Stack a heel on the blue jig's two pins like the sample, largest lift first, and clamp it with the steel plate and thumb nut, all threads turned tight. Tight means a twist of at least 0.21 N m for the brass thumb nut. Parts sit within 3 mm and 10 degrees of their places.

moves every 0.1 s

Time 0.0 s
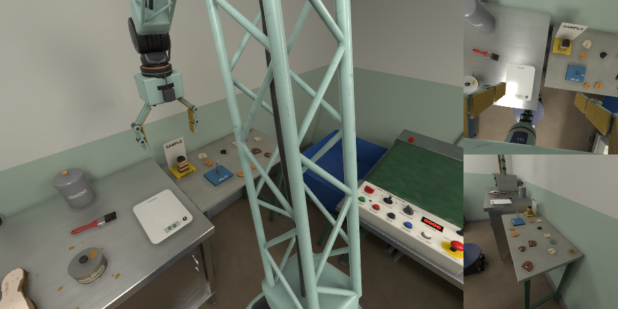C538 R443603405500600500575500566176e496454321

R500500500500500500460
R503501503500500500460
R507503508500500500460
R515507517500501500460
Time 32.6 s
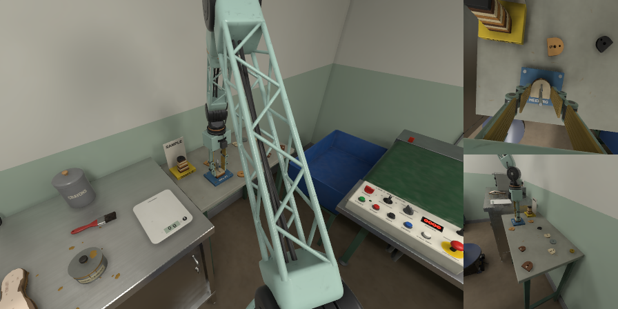C538 R482682455500600500576500565063e498500391

hold
hold
hold
R500494500
R500486500
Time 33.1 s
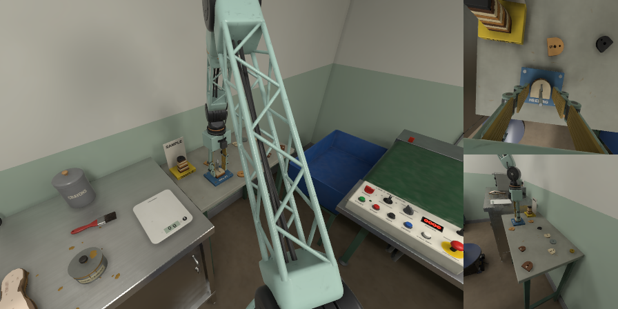C538 R482681455500600500576500565066e498499390

R500472500
R501461501
R505455503500499500500
R511456508500498500500
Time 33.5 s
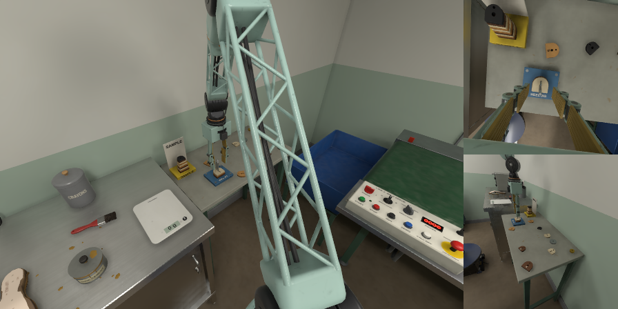C538 R482667456500600501575499566066e500491383

R525463517499496500500
R539469526499495500500
R549478534499494500500
R552484535499493500500
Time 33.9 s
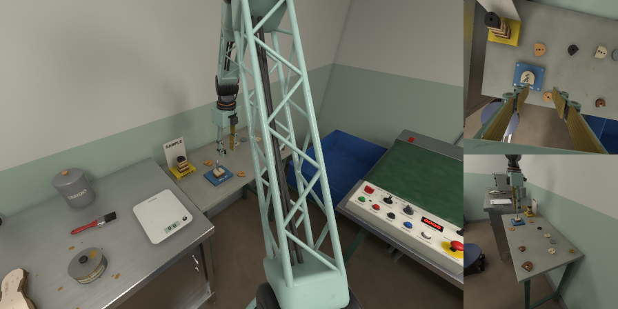C538 R496653465499600500571500571066e510487381

R553491536500493499500
R555495537500493499500
R555498537501492499500
R555501537501492499500
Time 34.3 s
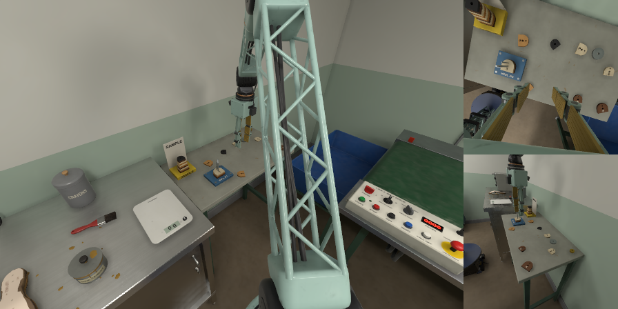C538 R518650479499600499563502578066e523492387

R555503536501491499500
R554506537501491498500
R554509537502492498500
R554509536502492499500
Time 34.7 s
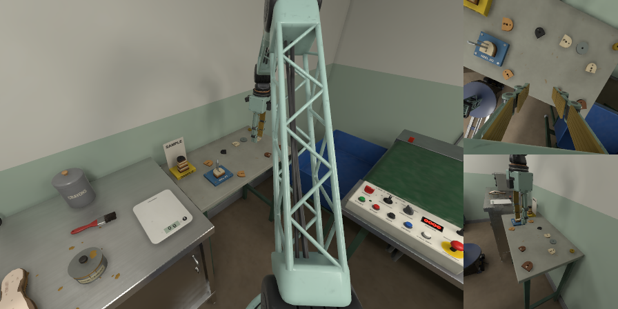C538 R540652494499600498553502585066e535502396

R554512536502492499500
R554515536502492499500
R552519535502492498500
R552521535502492498500
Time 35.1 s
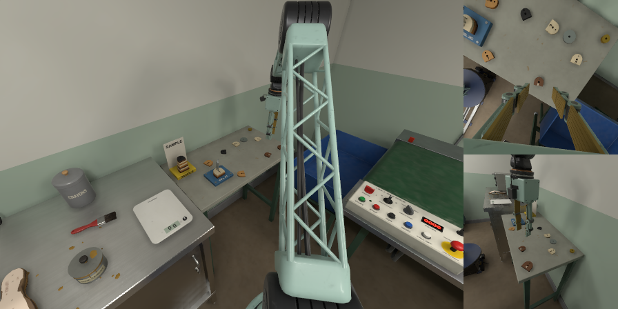C538 R562657508499600498542502591066e548517406

R549527534502493499500
R547531532502494499500
R540535527502495499500
R530536521503495499500
